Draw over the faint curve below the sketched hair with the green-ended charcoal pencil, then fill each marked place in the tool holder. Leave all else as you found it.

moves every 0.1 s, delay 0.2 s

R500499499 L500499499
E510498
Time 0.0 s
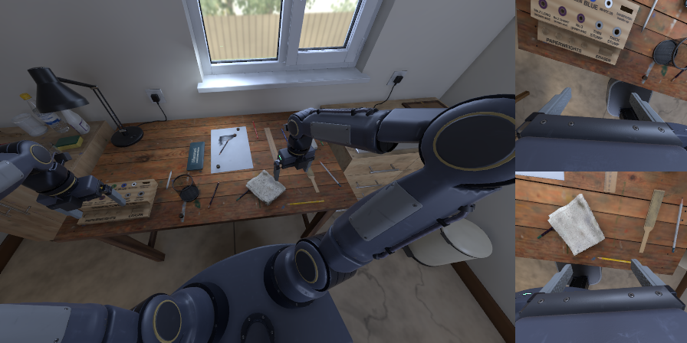C553 R527634347500600500594500533110e561537287 L376627310500600500594500533110e406539244 E480553

E534494
E560490
R501500499 E574488
E566489
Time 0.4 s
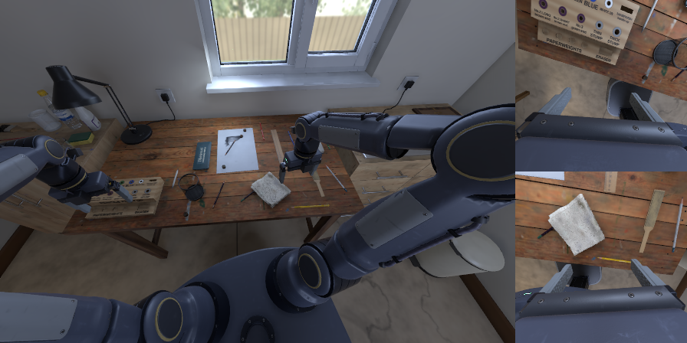C552 R536634344500600500597500526110e565537282 L382628318500600500597500526110e407539250 E485552

hold
hold
hold
hold
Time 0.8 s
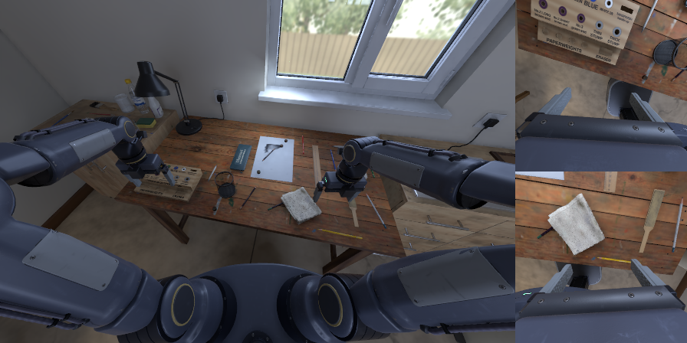C550 R562635330500600500600500501110e574538263 L407628344500600500600500501110e414540272 E499550

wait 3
R500498500 L501498499
R500493499e500494501 L501493499e500494500
R500485499e500485501 L500485499e500485501
R500478499e500479500 L499478499e500479500
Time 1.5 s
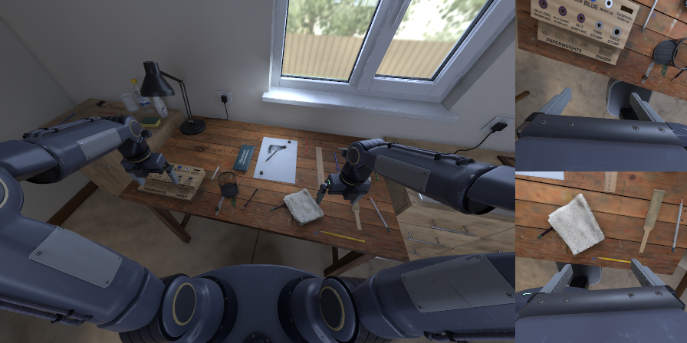C550 R563635329500600500600500499110e575538262 L408628345500600500600500499110e415540273 E500550

R500473499e500478498 L500473499e500478499
R500475499e500479498 L500475499e500479499
R500478499e500479500 L500478499e500479500
R500479499e500479501 L500479499e500479500
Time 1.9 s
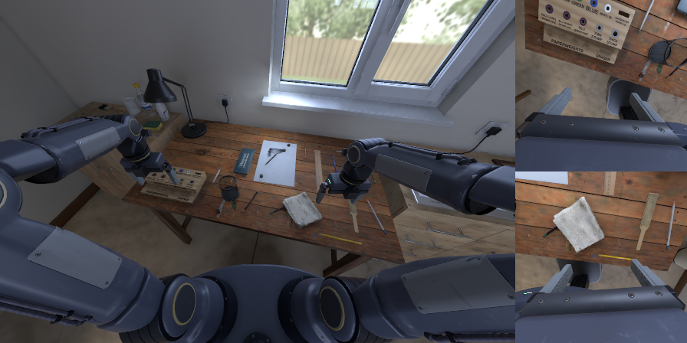C550 R563634329500600500600500499110e575538261 L408627345500600500600500499110e415540272 E500550

R500479499e500479501 L500479499e500479501
R501481499e500480501 L500480499e500480501
R501485499e500480503 L501484499e500480502
R500491499e500486504 Le500487503
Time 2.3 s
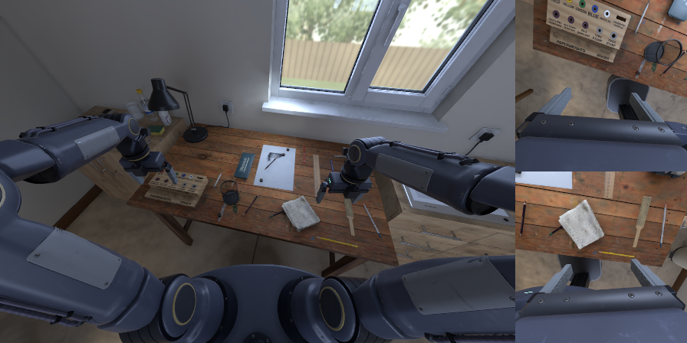C550 R563634329500600500600500499110e575538261 L408627345500600500600500499110e415540272 E500550

R500498499 L500499499
hold
L500498499
hold
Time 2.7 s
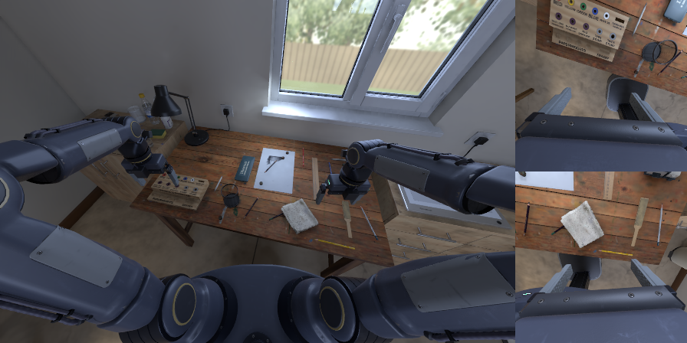C550 R563636329500600500600500500110e575538262 L408629345500600500600500499110e415540273 E500550

R501499499
R519497495500506500500
R541494489500512500500
R553492484500515500500
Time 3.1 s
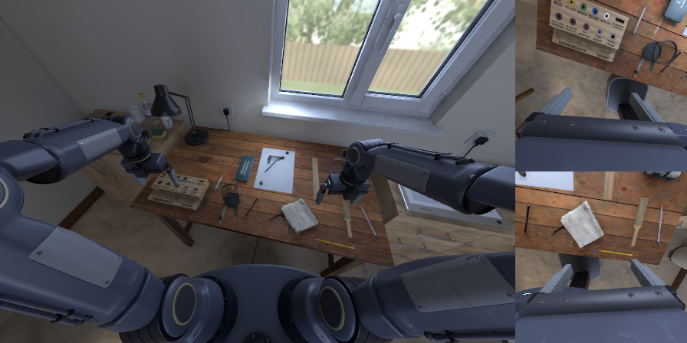C550 R564635329500600500600500500110e575538262 L408628345500600500600500499110e415540273 E500550

R554493481500515500500
R551494477500515500500
R548494472500514500500
R545494466500513499500
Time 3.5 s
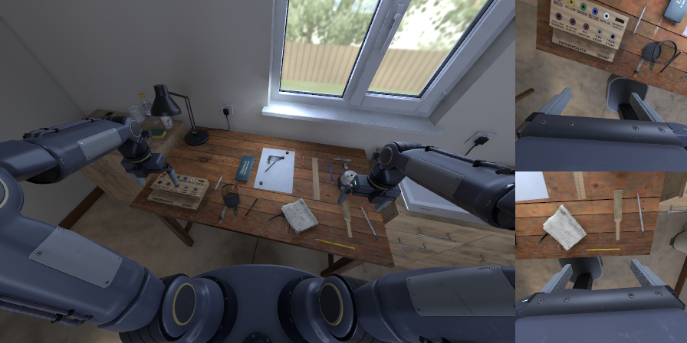C550 R584633323500600500598500479110e575538254 L408628345500600500600500499110e415540273 E500550

R543494461500512499500
R538495456500512499500
R532497454500512500500
R526497450500513500500
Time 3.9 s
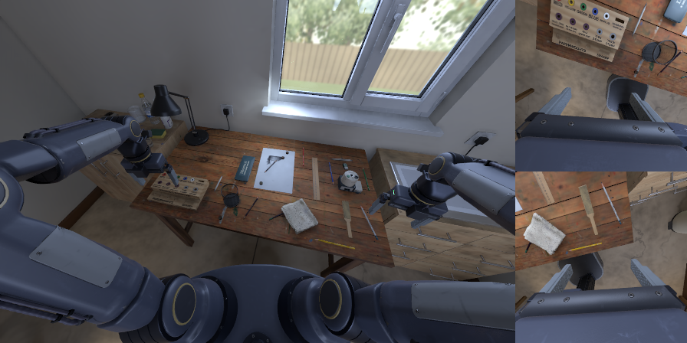C550 R604631309500600500592500460110e572537246 L408628345500600500600500499110e415540273 E500550

R520497447500513499500
R514498444499513499500
R508499444499512500500
R502500444500512500500
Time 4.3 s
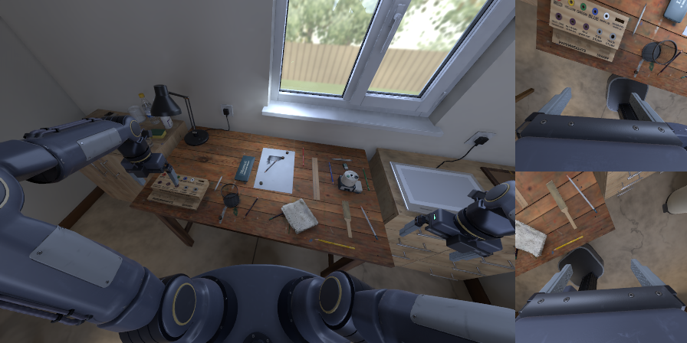C550 R615629288500600501582501443110e566537236 L408628345500600500600500499110e415540273 E500550

R496500444500511500500
R490500443499511500500
R487501445499510500500
R490501464499506500500
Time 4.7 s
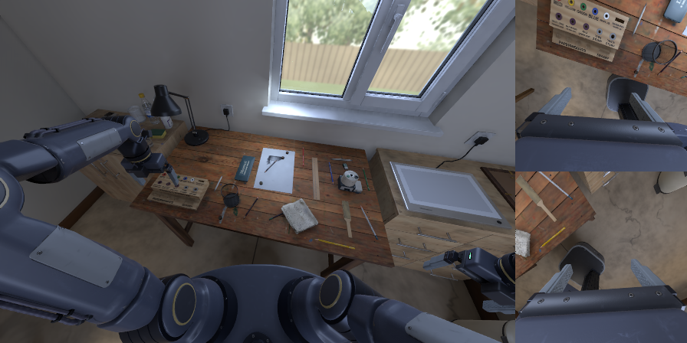C550 R617629264500600501571501430110e556539226 L408628345500600500600500499110e415540273 E500550

R496500485
hold
R501500501500500500500
hold
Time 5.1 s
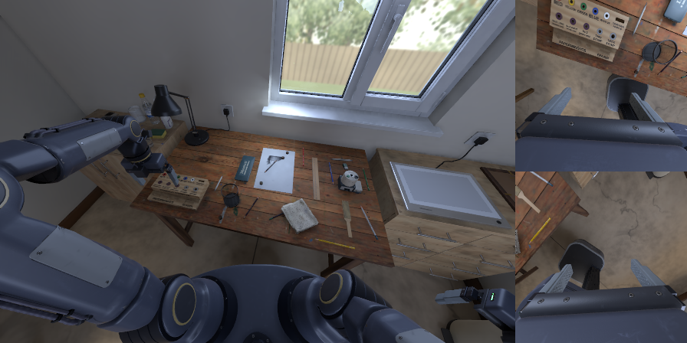C550 R613630248500600500564500423110e547541220 L408628345500600500600500499110e415540273 E500550

B505497496
B515490487
B528482476
B539475468
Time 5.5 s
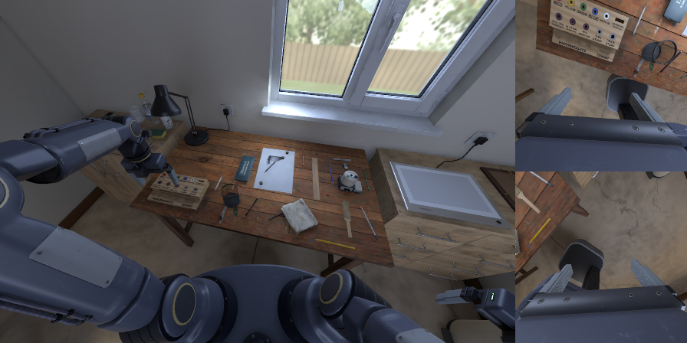C549 R613630248500600500564500423110e547541221 L408628345500600500600500499110e415540274 E500550

B546470461
B548468458
B547469459
B546470461
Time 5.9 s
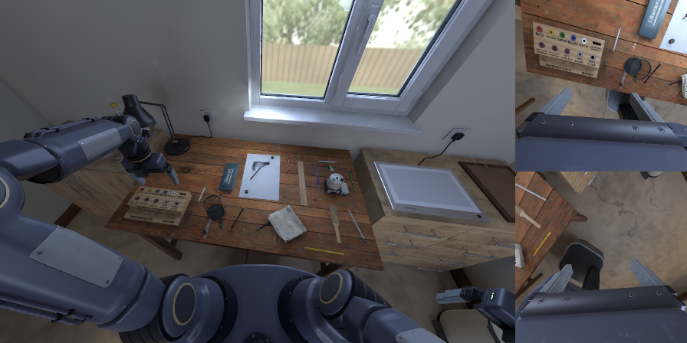C550 R613630248500600500564500423110e547541220 L408628345500600500600500499110e415540273 E500550

B537476468
B528482475
B516490486
hold
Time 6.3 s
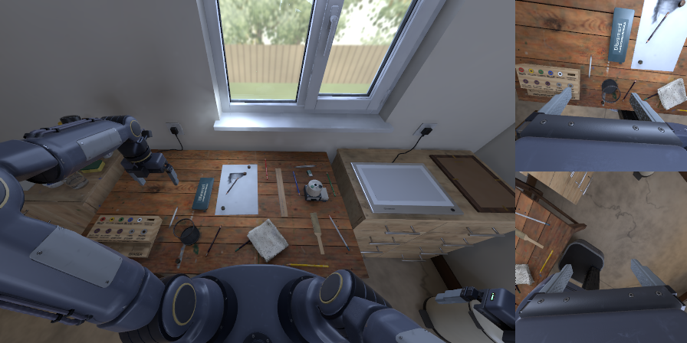C550 R613630248500600500564500423110e546541219 L408629345500600500600500499110e414540272 E500550

hold
hold
hold
hold
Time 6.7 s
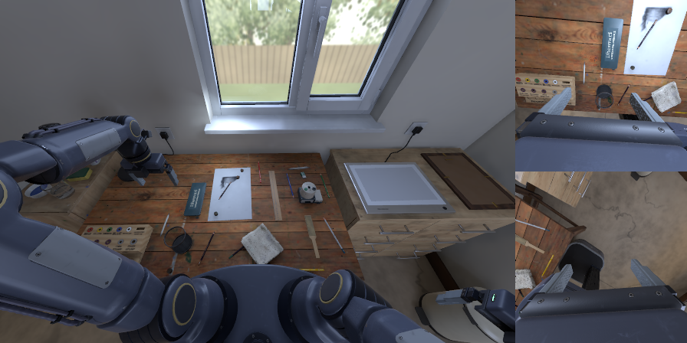C550 R613630248500600500564500423110e546541220 L408628345500600500600500499110e415540273 E500550

hold
hold
L515514513497504500488
L530529527494507500477
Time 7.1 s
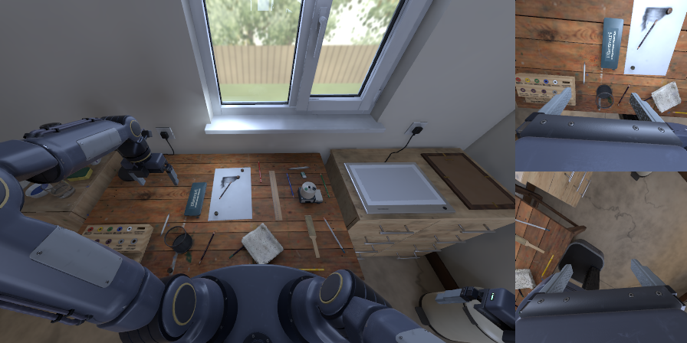C550 R613630248500600500564500423110e546541220 L408628345500600500600500499110e415540273 E500550

L536536533492509501500
L535534532493509501470
L535534531493509501500
L534533531493509501488
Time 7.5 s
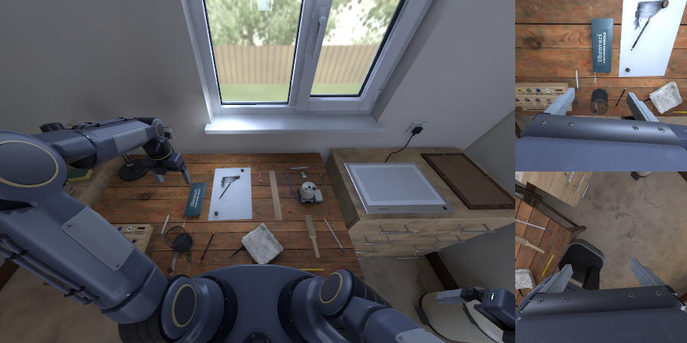C550 R613630248500600500564500423110e547541220 L418639354499600492600500491091e416545289 E500550

L535534532494509501500
L534533531494509501488
L535534532494509502500
L534534532494509502490
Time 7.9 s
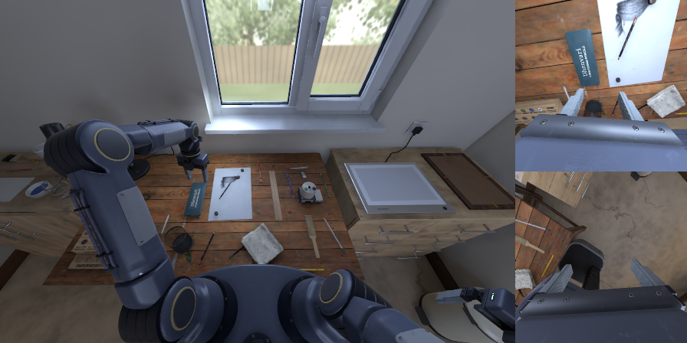C550 R613630248500600500564500423110e546541220 L433653368496598481597500477064e424557312 E500550

L533534530494508502500
L529533526494508502496
L520530516496506502500
L510525507
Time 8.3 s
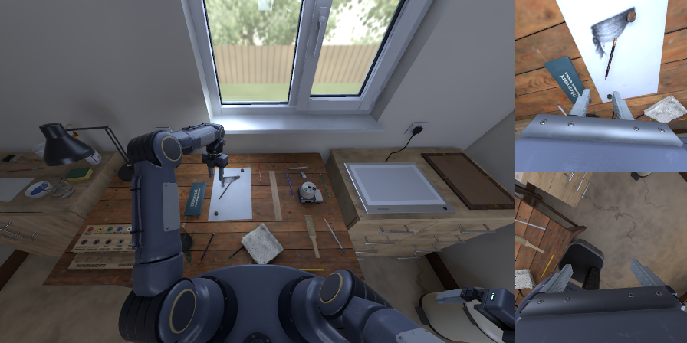C550 R613630248500600500564500423110e546541220 L448668382490596472594500465042e437577330 E500550

L503516502500501500500
L501508500500501500500
L500503500
L500502499
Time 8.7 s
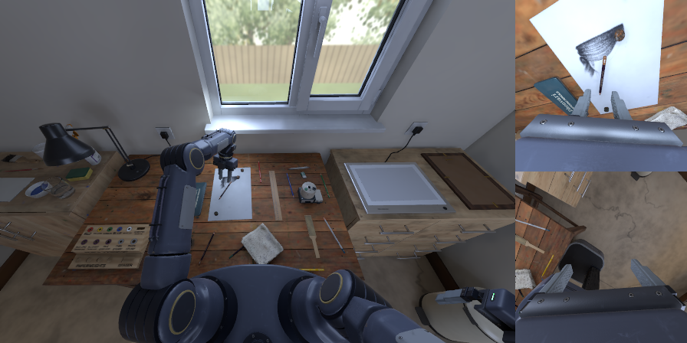C550 R613630248500600500564500423110e546541220 L454679386486594469591500459038e444591336 E500550

hold
hold
hold
hold
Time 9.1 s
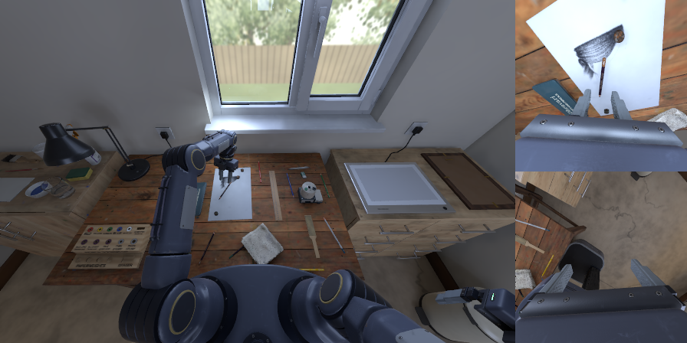C550 R613630248500600500564500423110e546541220 L454681386486594469591500459038e444592336 E500550

hold
L499498499
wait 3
L498512494500500500493
L496525488500501500487
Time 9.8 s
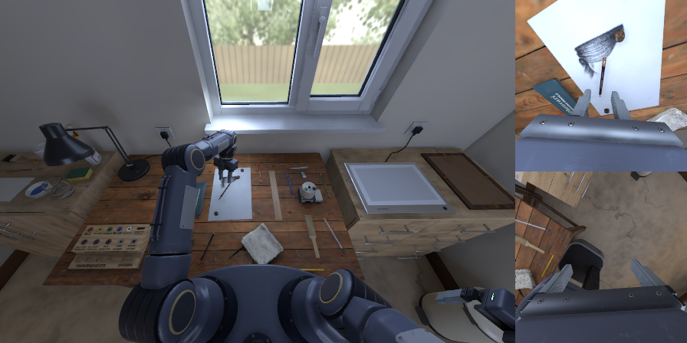C550 R613630248500600500564500423110e546541220 L454680386486594469591500459038e444591336 E500550

L494529487
L495524489500500500492
L496519491
L497514493
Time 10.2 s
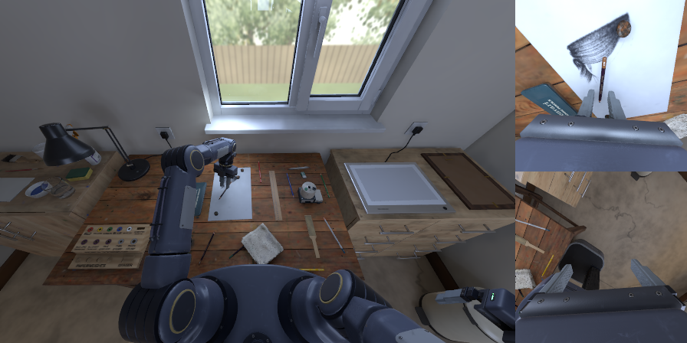C550 R613630248500600500564500423110e546541220 L453690382486594469591500458022e443593337 E500550

L498510496
L499506498
L500502500
hold
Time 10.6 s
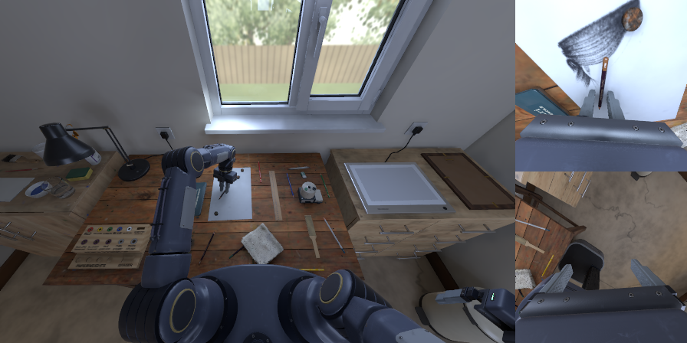C550 R613630248500600500564500423110e546541220 L452696380486594469591500458022e442595337 E500550

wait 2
L500500499501500500490
L500500499501500500490
L500500499500500500490
hold
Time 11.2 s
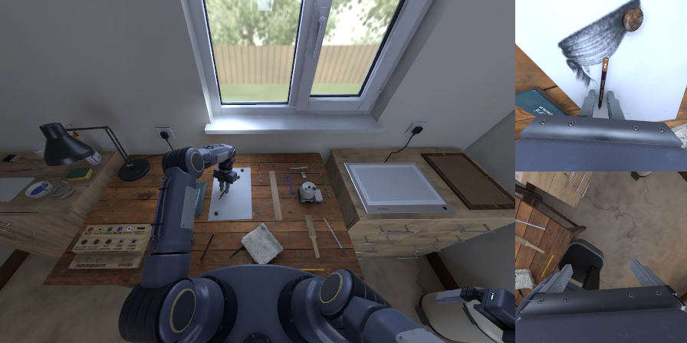C550 R613630248500600500564500423110e546541220 L452696380486594469591500458022e442595338 E500550

hold
L499500500500500500494
L499500500500500500494
hold
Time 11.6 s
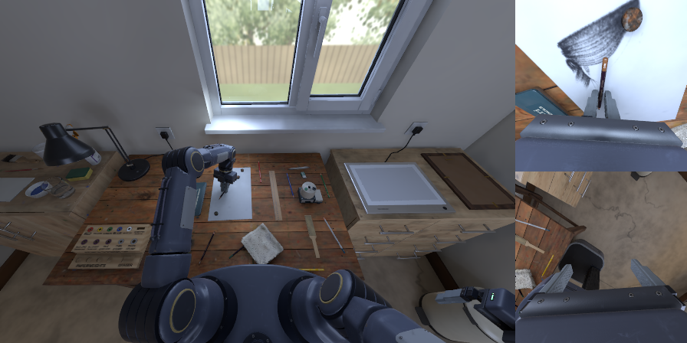C550 R613630248500600500564500423110e546541220 L452696380486594469591500458012e442595338 E500550

L500500499
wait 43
L499489499
L495479499
L484474499501501500500
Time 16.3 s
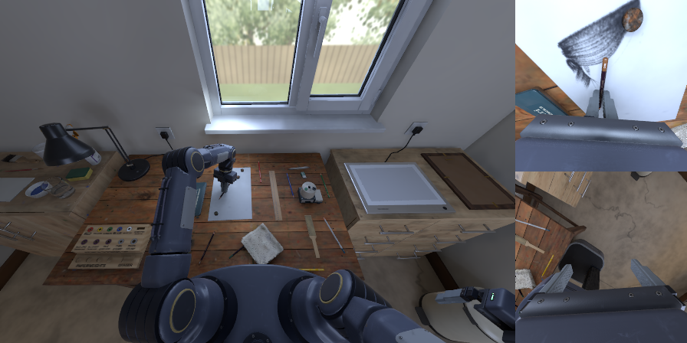C550 R613630248500600500564500423110e546541220 L452696380485594469591500458007e442595338 E500550

L471476498500502500500
L457480498
L447484498500502500500
L443488497500502500500
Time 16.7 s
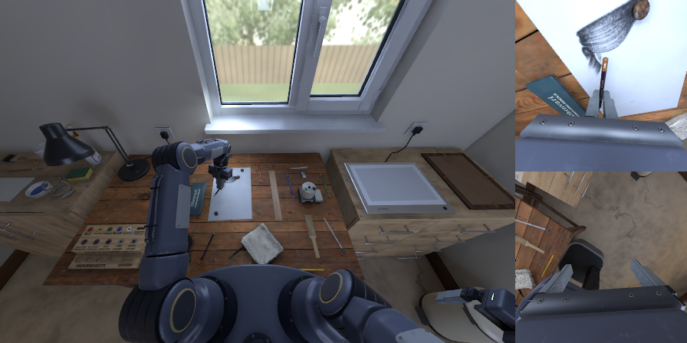C550 R613630248500600500564500423110e546541220 L445687380485594469590500457007e438588335 E500550

L442492497500502500500
L441498497500502500500
L442504496500503500500
L444508496
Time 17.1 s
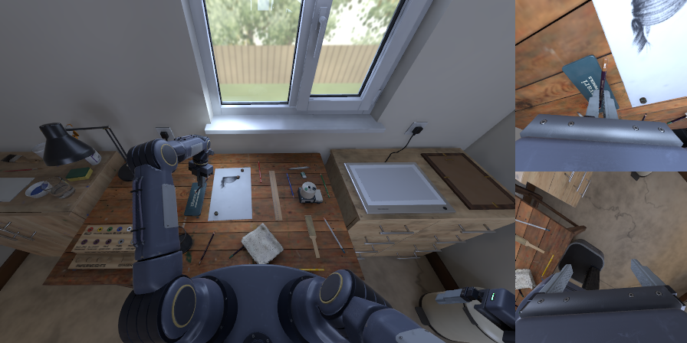C550 R613630248500600500564500423110e546541220 L421681380484594470589500455007e426584331 E500550

L445511496500502501500
L455515497
L467519497500501500500
L481521498500501500500
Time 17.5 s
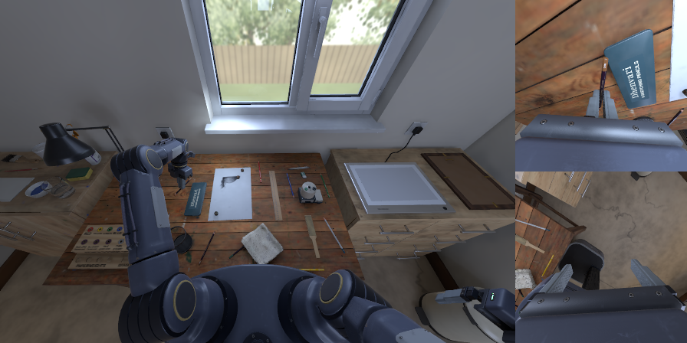C550 R613630248500600500564500423110e547541220 L397685378483594470588500452007e415589330 E500550

L493520499
L500514500
L501509499
L500504499
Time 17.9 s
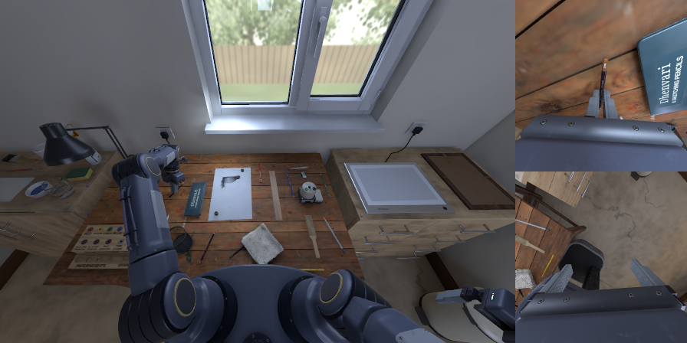C550 R613630248500600500564500423110e547541220 L387694378483594470587500451007e412597331 E500550

hold
hold
hold
hold
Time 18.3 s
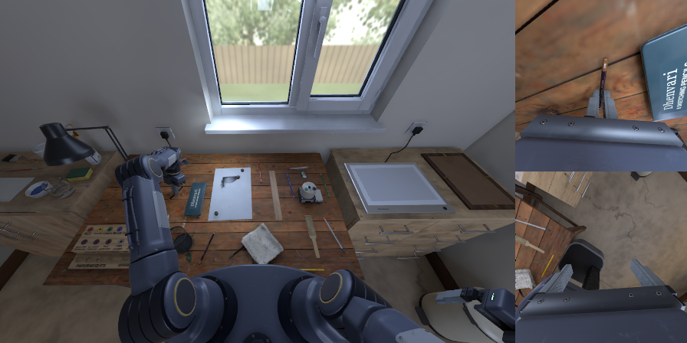C550 R613630248500600500564500423110e547541220 L387696378483594470587500451007e411599331 E500550

hold
L501499500
hold
hold
hold
L500499499500500500515
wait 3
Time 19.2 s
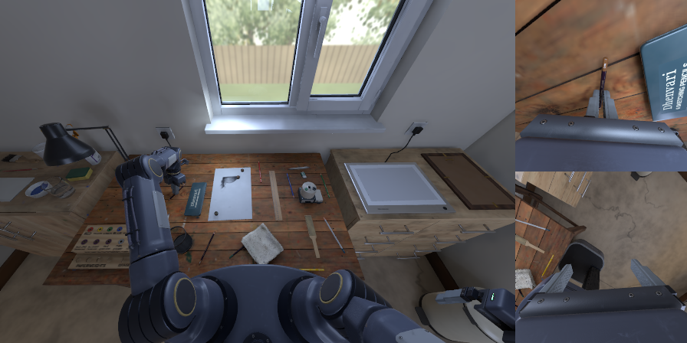C550 R613630248500600500564500423110e547541220 L387696378483594470587500451008e412599331 E500550

hold
hold
L505484501501499500500
L512470503502498499505
L527468507503495498500
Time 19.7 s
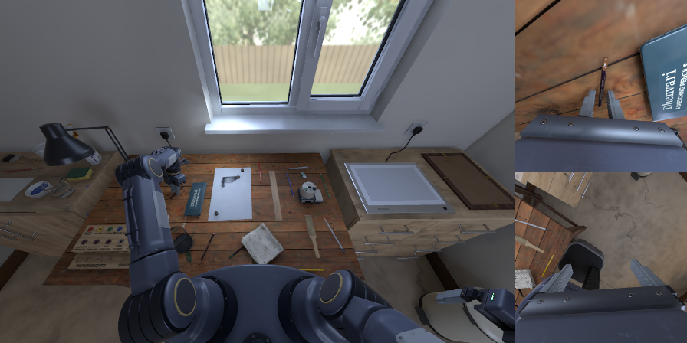C550 R613630248500600500564500423110e547541220 L388696378483594470587500451022e412599331 E500550

L541474512504492498510
L553477517506490497500
L558479518507489497504e516484500
L557481518508489497500e517486500
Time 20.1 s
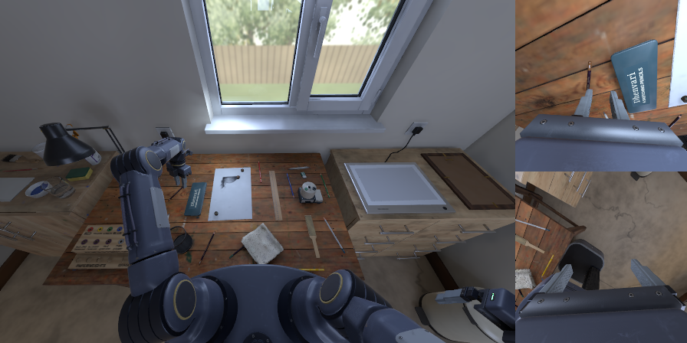C550 R613630248500600500564500423110e547541220 L401683383488596474591500459032e415589330 E500550

L558482519508489497500
L558486518507489498500
L560491519507489498500
L560496518507489498500
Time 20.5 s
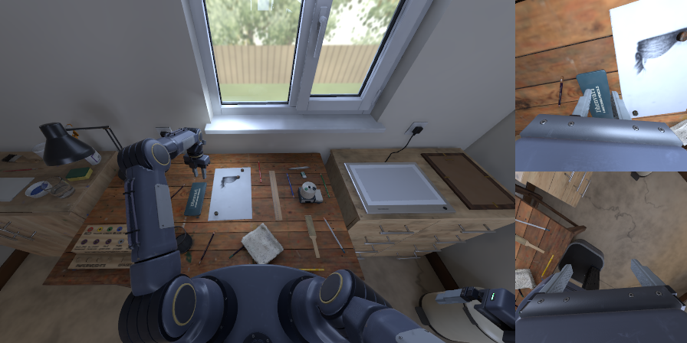C550 R613630248500600500564500423110e546541220 L427675391495599484597500475037e424583330 E500550

L559498518507489499500
L559499518507490499500
L553502516507491499500
L539508511505493499500
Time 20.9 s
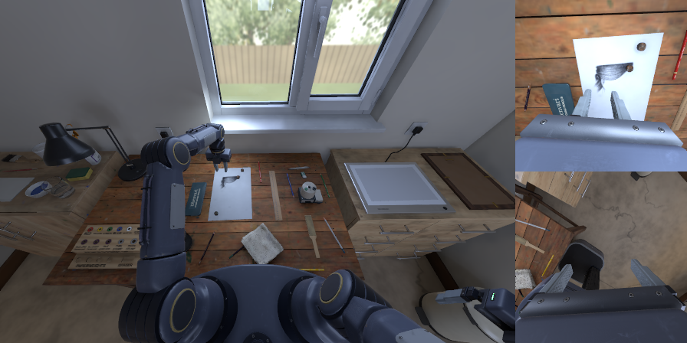C550 R613630248500600500564500423110e546541220 L453674399499600493600500491037e437582332 E500550

L521513506503496500500
L510511503
L506506501501499500500
L502502500
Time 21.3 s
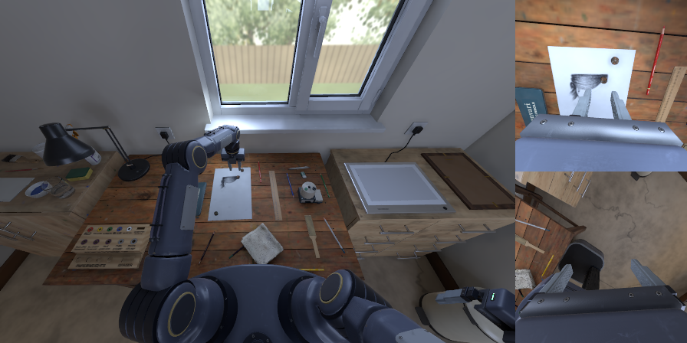C550 R613630248500600500564500423110e546541220 L467678403500600499600500500037e447587335 E500550

L500501500
hold
hold
hold
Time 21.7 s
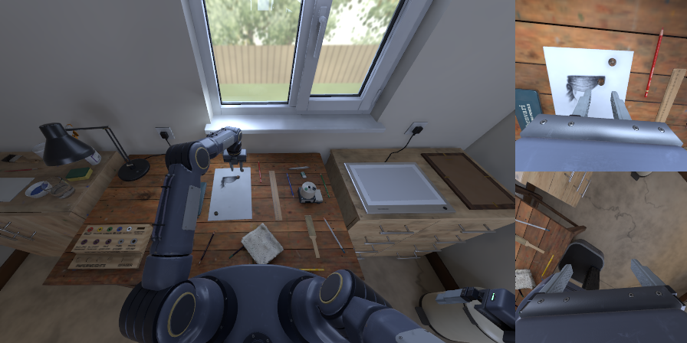C550 R613630248500600500564500423110e546541220 L468679404500600500600500501037e448588335 E500550

hold
hold
L499499499
hold
L499500499
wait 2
L500513499
L500527500
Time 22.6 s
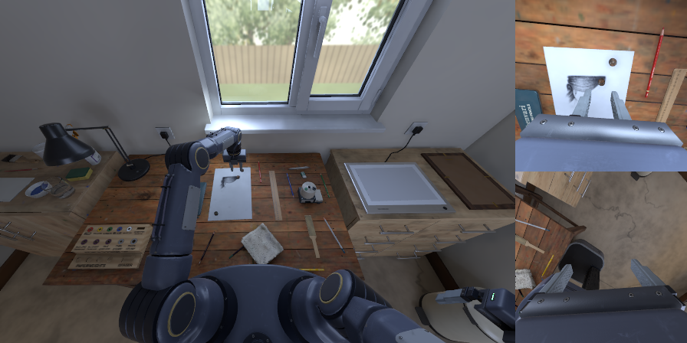C550 R613630248500600500564500423110e546541220 L468679404500600500600500501037e448588335 E500550

L500531501
L500527500500500500496
L499521500
L499515499
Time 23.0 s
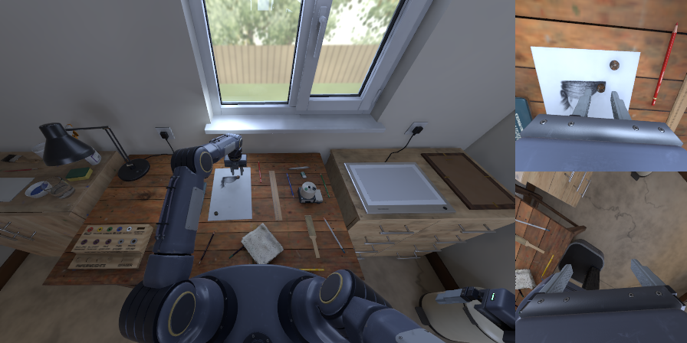C550 R613630248500600500564500423110e546541220 L468690404500600500600500500037e449594337 E500550

L500507499
L500502499
hold
L499499499500500500468
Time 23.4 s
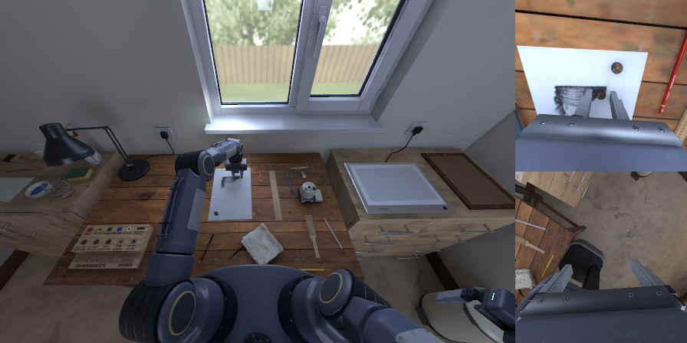C550 R613630248500600500564500423110e546541220 L468695404500600500600500501033e449599338 E500550

hold
hold
hold
hold
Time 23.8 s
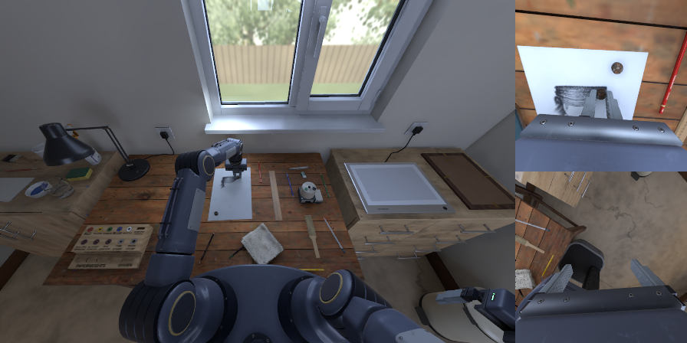C550 R613630248500600500564500423110e546541220 L468696404500600500600500501017e449599338 E500550

hold
L501487498
L502475494
L506471481
L511473467
L517475456
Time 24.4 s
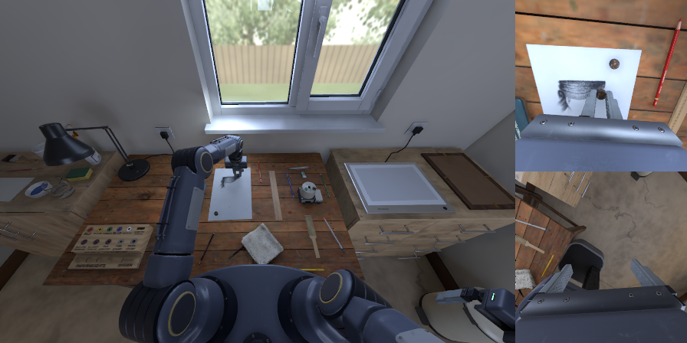C550 R613630248500600500564500423110e546541220 L469689402500600500600500501017e449594337 E500550

L519479449
L517485448
L512493454
L499510470e496490494
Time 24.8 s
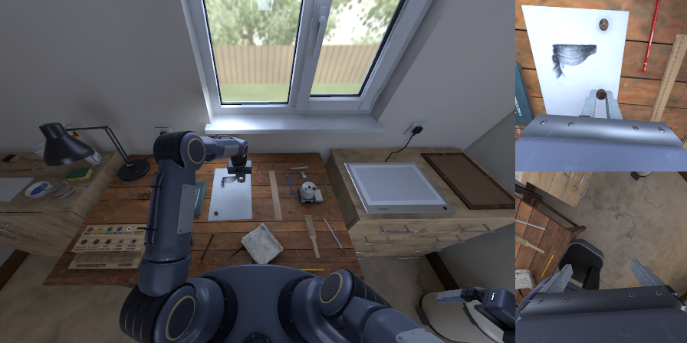C550 R613630248500600500564500423110e546541220 L475680386500600500600500500017e450574329 E500550

L488526485
L485533496500500499500
L488532501
L493525501
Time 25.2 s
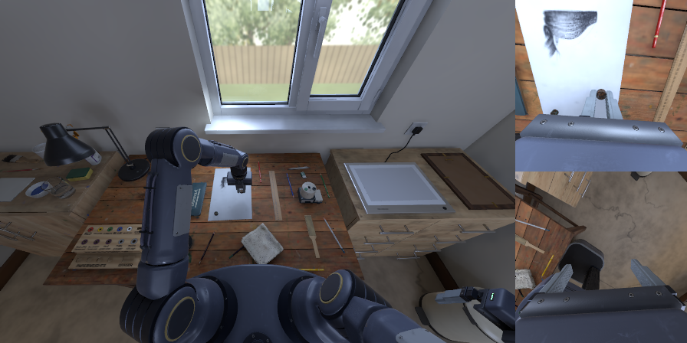C550 R613630248500600500564500423110e546541220 L475686372500600500600500501017e449569325 E500550

L497516500
L499506499
hold
hold
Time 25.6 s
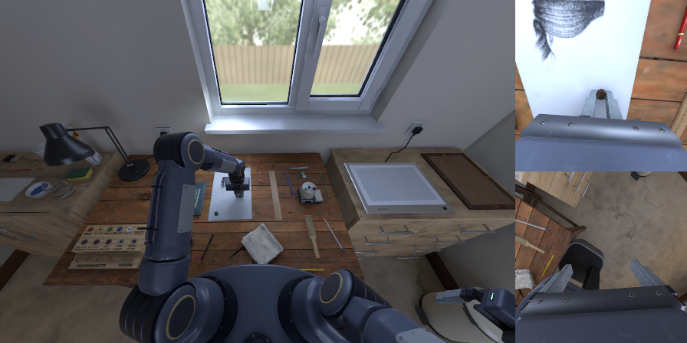C550 R613630248500600500564500423110e546541220 L473696373500600500600500500017e448576329 E500550

L500499499500500500514
hold
hold
hold
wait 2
